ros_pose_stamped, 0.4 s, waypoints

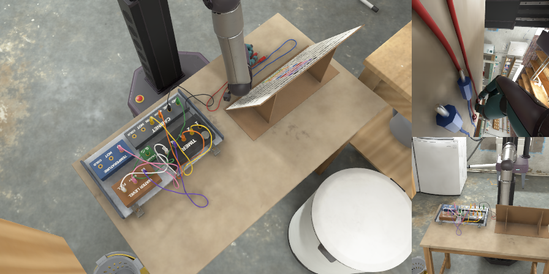R 382 164 -2, 1 82 -57, -100 6 7, 0, tips 13 39 124, 15 61 127, 6 43 68, -9 40 60, -21 39 54. Base. Camera 930 -433 1149, -33 21 -92, 63 77 -5
pose: {position: {x: 0.3820, y: 0.1635, z: -0.0019}, orientation: {x: -0.597, y: 0.654, z: 0.340, w: 0.316}}
gripper: {position: 0.0000}
thumb: {thumb_x: 0.0131, thumb_y: 0.0387, thumb_z: 0.1242}
index: {index_x: 0.0151, index_y: 0.0611, index_z: 0.1275}
middle: {middle_x: 0.0064, middle_y: 0.0435, middle_z: 0.0677}
ring: {ring_x: -0.0095, ring_y: 0.0401, ring_z: 0.0596}
little: {little_x: -0.0210, little_y: 0.0394, little_z: 0.0542}
base: {forward: 0.0000, left: 0.0000, turn_left: 0.000}

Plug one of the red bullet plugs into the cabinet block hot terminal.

pose: {position: {x: 0.3831, y: 0.1638, z: 0.0043}, orientation: {x: -0.599, y: 0.655, z: 0.333, w: 0.318}}
thumb: {thumb_x: 0.0161, thumb_y: 0.0539, thumb_z: 0.1182}
index: {index_x: 0.0191, index_y: 0.0360, index_z: 0.1185}
middle: {middle_x: 0.0064, middle_y: 0.0446, middle_z: 0.0629}
ring: {ring_x: -0.0104, ring_y: 0.0411, ring_z: 0.0570}
little: {little_x: -0.0212, little_y: 0.0412, little_z: 0.0518}
